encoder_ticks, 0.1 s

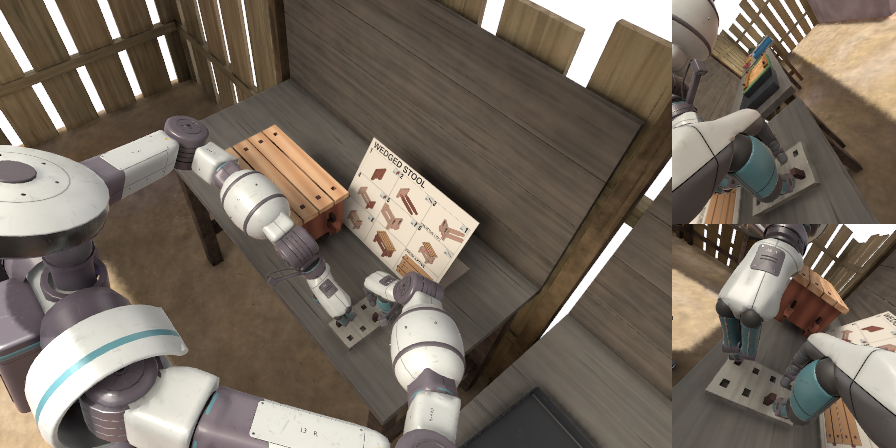R joints 89 55 -98 100 106 -44 -51, 621 -177 88, 1 -1 -100, 11 99 -1, 9, tips 21 37 153, 23 79 155, 9 54 93. L joints 80 30 -94 115 49 -47 4, 522 -127 85, 22 1 -98, -9 100 -1, 9, tips 22 -37 153, 23 -79 154, 9 -54 93. Torso joints 533. Base. Camera 123 -634 1323, 37 48 -79, 79 -62 0
3064,2669,930,3190,3253,1549,1463,9,21,37,153,23,79,155,9,54,93,2958,2394,979,3352,2604,1513,2090,9,22,-37,153,23,-79,154,9,-54,93,533,0,0,2048

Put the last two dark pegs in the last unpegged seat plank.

3060,2669,930,3188,3253,1551,1461,10,21,37,153,23,79,155,9,54,94,2955,2394,979,3349,2602,1516,2088,9,22,-37,153,23,-80,155,9,-54,93,533,0,0,2048
